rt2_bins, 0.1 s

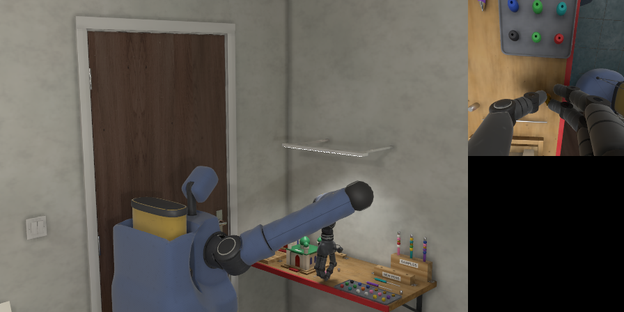R 653 -293 33, -1 0 -100, -100 5 1, 6, tips 0 -10 175, 15 23 178, -15 14 176. Base. Camera -1581 -1869 1049, 71 69 -16, 70 -72 -1

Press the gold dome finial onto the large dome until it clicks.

0 128 128 131 128 128 128 255 128 128 128 128 128 128 128 128 128 128 128 128
